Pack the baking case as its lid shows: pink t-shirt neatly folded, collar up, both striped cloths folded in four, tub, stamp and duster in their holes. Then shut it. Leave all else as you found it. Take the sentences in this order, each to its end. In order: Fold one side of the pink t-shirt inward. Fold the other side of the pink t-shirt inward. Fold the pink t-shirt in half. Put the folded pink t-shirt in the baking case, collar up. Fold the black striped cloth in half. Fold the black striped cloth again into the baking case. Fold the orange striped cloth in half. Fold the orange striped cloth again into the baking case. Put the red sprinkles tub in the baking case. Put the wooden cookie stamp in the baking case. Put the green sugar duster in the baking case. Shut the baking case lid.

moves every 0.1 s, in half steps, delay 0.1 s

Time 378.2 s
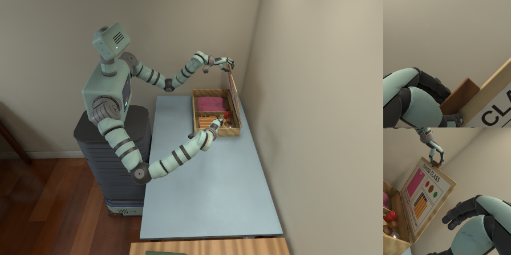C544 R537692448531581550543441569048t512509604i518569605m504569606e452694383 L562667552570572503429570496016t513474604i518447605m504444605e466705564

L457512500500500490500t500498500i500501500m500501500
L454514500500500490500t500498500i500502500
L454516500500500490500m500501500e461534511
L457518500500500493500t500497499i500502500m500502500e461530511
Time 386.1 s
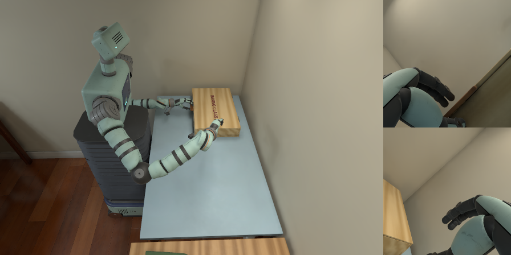C544 R537692448531581550543441569048t512509604i518569605m504569606e452694383 L503738550582558504442582498030t513482604i518439606m504439605e382733555

L474496501t500502500i500499500m500499500
L476490502t500508500i500493500m500493500
L477484500t500502500i500499500m500499500
L480480500t500507500i500494500m500494500
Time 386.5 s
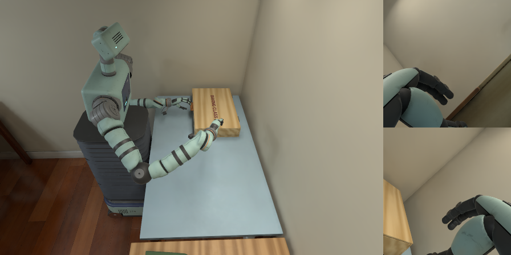C544 R537692448531581550543441569048t512509604i518569605m504569606e452694383 L498737549582558504442582498039t512487604i518435606m504435605e376732554

L482478501t500501500i500499500m500499500
L484478501t500507500i500493500m500493500
L489482501t500511500i500489500m500489500
L493490502t500512500i500488500m500488500
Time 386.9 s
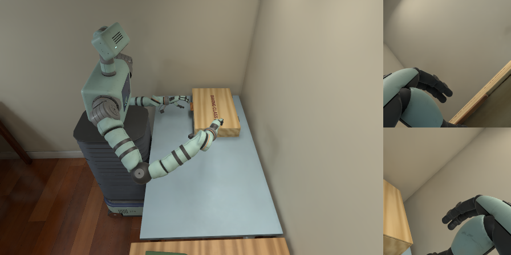C544 R537692448531581550543441569048t512509604i518569605m504569606e452694383 L495732549582558504442582498048t512491605i518430606m504430605e373730557

hold
Lm500496500
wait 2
L497496500
B496500500
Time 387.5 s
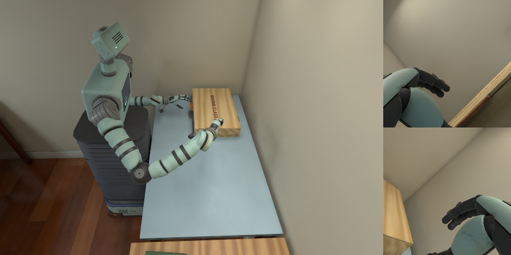C544 R537692448531581550543441569048t512509604i518569605m504569606e452694383 L494732549582558504442582498070t512502604i518420606m504419605e372730557

B484500500
B468500500
B456500500
B450500500
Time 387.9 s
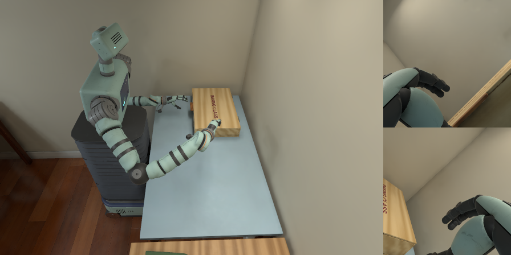C544 R532693448530581550543442569048t512509604i518569605m504569606e445694383 L489733549581558504442581498070t512502604i518420606m504419605e365730557

B452500500
L506502502 B460500500
B474500500
B490500500
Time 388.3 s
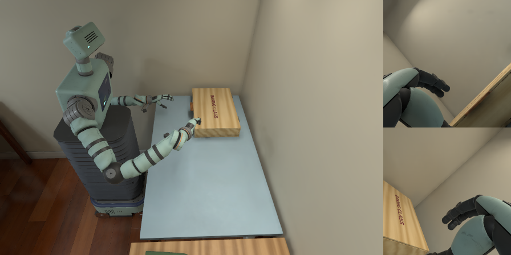C544 R507691448532581550542441569048t512509604i518569605m504569606e425694383 L465731548582557504443582498070t512502604i518420606m504419605e345730557

hold
hold
hold
hold
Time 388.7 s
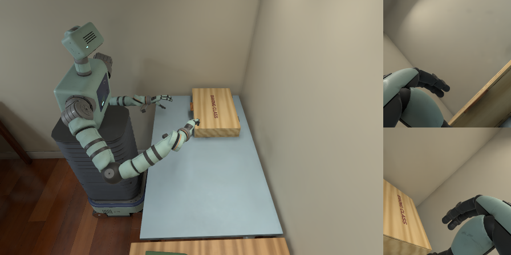C544 R508693448531581550543442569048t512509604i518569605m504569606e422694383 L465732548581558504442582498070t512502604i518420606m504419605e343730557

hold
hold
hold
hold
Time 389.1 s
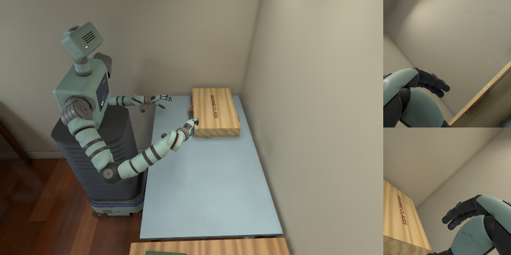C544 R506692448531581550543441569048t512509604i518569605m504569606e422694383 L464732548582557504443582498070t512502604i518420606m504419605e342730557

hold
hold
hold
hold
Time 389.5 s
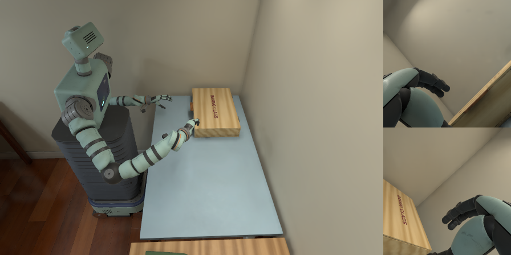C544 R507692448531581550543441569048t512509604i518569605m504569606e422694383 L464732548582558504442582498070t512502604i518420606m504419605e342730557

hold
hold
hold
hold
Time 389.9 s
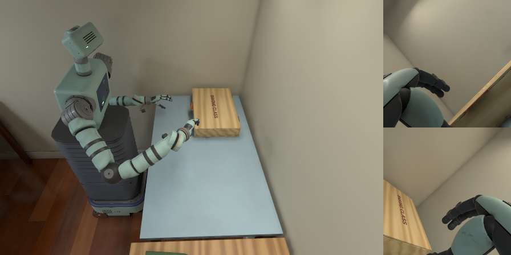C544 R507692448531581550543441569048t512509604i518569605m504569606e422694383 L464732548582558504442582498070t512502604i518420606m504419605e342730557

hold
hold
hold
hold
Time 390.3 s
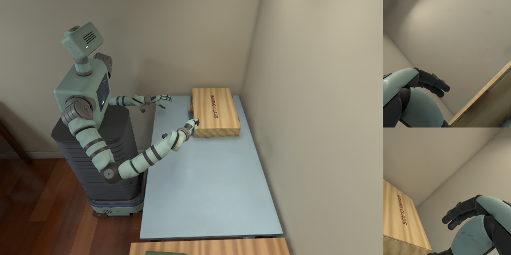C544 R507692448531581550543441569048t512509604i518569605m504569606e422694383 L464732548582558504442582498070t512502604i518420606m504419605e342730557

hold
hold
hold
hold
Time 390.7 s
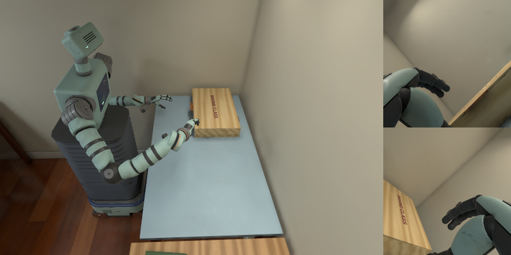C544 R507692448531581550543441569048t512509604i518569605m504569606e422694383 L464732548582558504442582498070t512502604i518420606m504419605e342730557

done
